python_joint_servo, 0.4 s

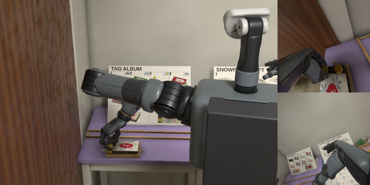R joints 17 45 7 127 -111 69 -113, 490 -92 1212, 12 86 -50, 99 -15 -1, 96, tips 17 -13 122, 29 106 123, 6 107 125, -18 107 121. L joints 41 88 -71 86 -110 88 -36, 391 534 851, 0 1 -100, 64 -77 -1, 17, tips 17 -31 123, 25 -64 124, 6 -65 124, -13 -40 60. Torso joints 701. Base. Camera -1015 39 1787, 88 23 -42, 25 -97 -1
right.servo_j([0.305, 0.786, 0.131, 2.223, -1.932, 1.199, -1.964])
right.gripper.move(0.096)
right.move_thumb(0.017, -0.013, 0.122)
right.move_index(0.029, 0.106, 0.123)
right.move_middle(0.006, 0.107, 0.125)
right.move_ring(-0.018, 0.107, 0.121)
left.servo_j([0.713, 1.527, -1.232, 1.500, -1.926, 1.527, -0.626])
left.gripper.move(0.017)
left.move_thumb(0.017, -0.031, 0.123)
left.move_index(0.025, -0.064, 0.124)
left.move_middle(0.006, -0.065, 0.124)
left.move_ring(-0.013, -0.040, 0.060)
torso.move(0.701)
base.move(0.000, 0.000, 0.000)

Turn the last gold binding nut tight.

right.servo_j([0.306, 0.786, 0.130, 2.222, -1.933, 1.199, -1.964])
left.servo_j([0.641, 1.764, -1.280, 1.849, -2.283, 1.070, -1.088])
left.gripper.move(0.002)
left.move_thumb(0.017, -0.039, 0.121)
left.move_index(0.025, -0.059, 0.123)
left.move_middle(0.006, -0.060, 0.122)
left.move_ring(-0.013, -0.041, 0.058)
